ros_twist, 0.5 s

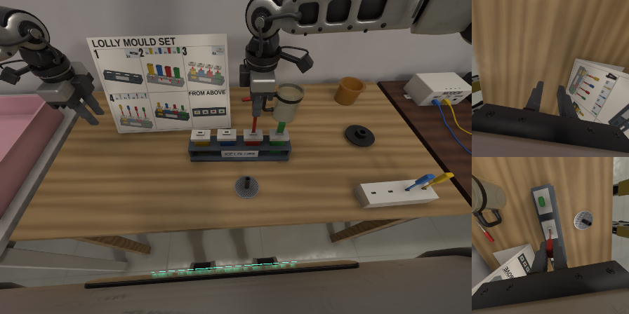R 468 -81 198, 0 0 -100, -100 5 0, 11. L 500 356 171, 0 0 -100, 100 -5 0, 28. Base. Head -4 57. Camera 110 -4 528, 54 -3 -84, -6 -100 0

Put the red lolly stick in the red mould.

right_twist: {linear: {x: 0.001, y: -0.001, z: -0.110}, angular: {x: 0.01, y: 0.00, z: 0.00}}
right_gripper: {position: 0.000}
left_twist: {linear: {x: 0.000, y: 0.000, z: 0.000}, angular: {x: 0.00, y: 0.00, z: 0.00}}
left_gripper: {position: 0.028}
cmd_vel: {linear: {x: 0.000, y: 0.000}, angular: {z: 0.000}}
head: {pan: 0.00, tilt: 0.00}
